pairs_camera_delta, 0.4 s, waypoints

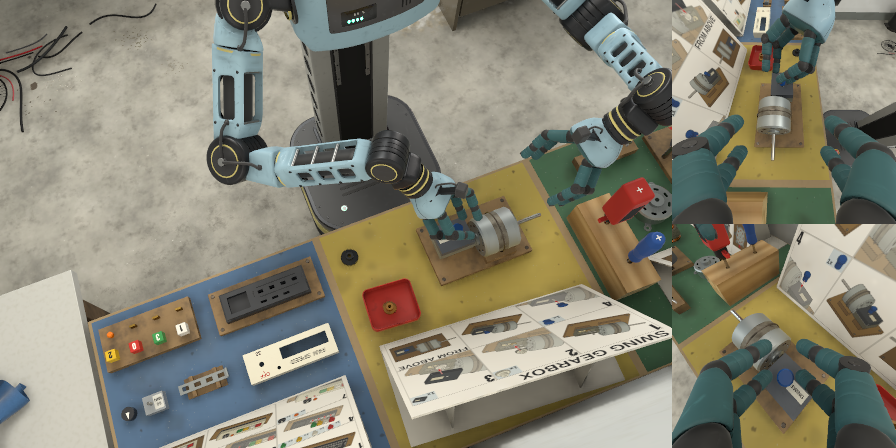R 239 1 1089, 69 51 51, -41 86 -30, 24, tips 19 -20 131, 19 20 131, -19 20 131, -19 -21 131. L 372 -85 1039, -59 50 64, -35 -87 35, 82, tips 19 49 131, 19 -49 131, -19 -49 131, -19 49 131. Base. Camera 1165, -7 -35 -93

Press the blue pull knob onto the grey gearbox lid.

R: position x=-4 y=-1 z=-5 grip=-20 thumb thumb_x=+0 thumb_y=+11 thumb_z=+0 index index_x=+0 index_y=-10 index_z=+0 middle middle_x=+0 middle_y=-9 middle_z=+0 ring ring_x=+0 ring_y=+9 ring_z=+0 | L: position x=+0 y=+0 z=+0 grip=+1 thumb thumb_x=+0 thumb_y=+0 thumb_z=+0 index index_x=+0 index_y=+0 index_z=+0 middle middle_x=+0 middle_y=-1 middle_z=+0 ring ring_x=+0 ring_y=+1 ring_z=+0 | base forward=+0 left=+0 turn_left=+0.0
